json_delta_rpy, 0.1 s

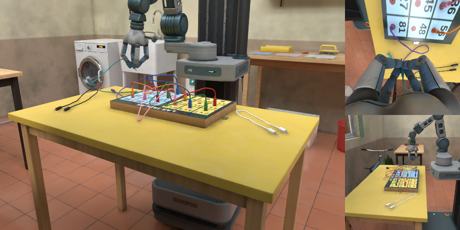R 328 -224 152, -1 -15 -99, 69 -72 10, 10, tips 0 -13 153, 8 0 152, 0 17 156, -18 0 156. Base. Camera 1447 556 349, -84 -44 -31, -46 89 -1

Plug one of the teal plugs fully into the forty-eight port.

{"arm": {"position": {"x": 6.4, "y": 11.2, "z": 5.1}, "rotation": {"roll": -2.6, "pitch": -0.2, "yaw": -0.2}, "grip": 0.00}}
